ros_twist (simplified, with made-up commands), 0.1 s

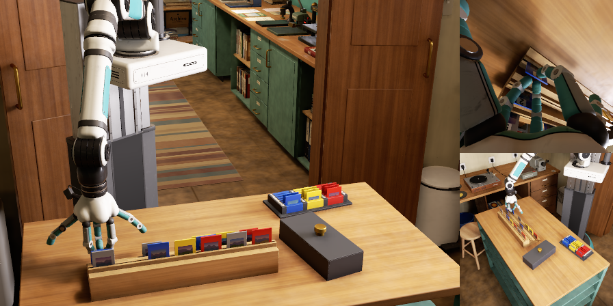R 473 -453 63, 0 1 -100, 74 67 1, 152, tips 0 -119 127, 13 -4 146, 69 95 129, -9 13 147, -15 -5 147. Base. Camera 1633 -1193 858, -65 66 -38, 72 70 0

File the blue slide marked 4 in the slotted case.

twist: {linear: {x: 0.000, y: 0.000, z: 0.000}, angular: {x: 0.00, y: 0.00, z: 0.00}}
gripper: {position: 0.152}
thumb: {thumb_x: 0.000, thumb_y: 0.000, thumb_z: 0.000}
index: {index_x: 0.000, index_y: 0.000, index_z: 0.000}
middle: {middle_x: 0.000, middle_y: 0.000, middle_z: 0.000}
ring: {ring_x: 0.000, ring_y: 0.000, ring_z: 0.000}
little: {little_x: 0.000, little_y: 0.000, little_z: 0.000}
cmd_vel: {linear: {x: 0.000, y: 0.000}, angular: {z: 0.00}}
